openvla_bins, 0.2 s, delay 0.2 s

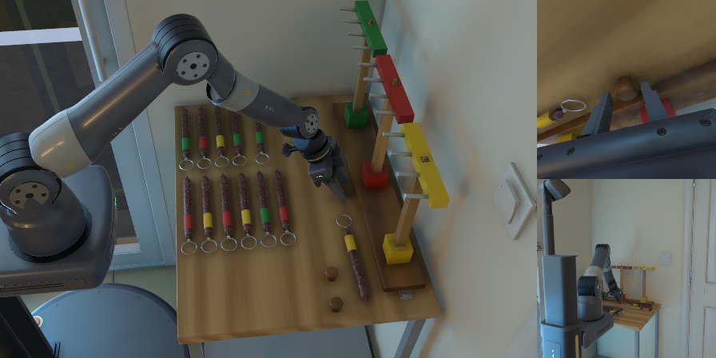R 173 20 1382, 48 63 60, 15 -74 65, 40. Base. Camera 1078, 1 -66 -75

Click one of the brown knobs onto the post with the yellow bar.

128 129 128 128 128 128 93 128 128 128
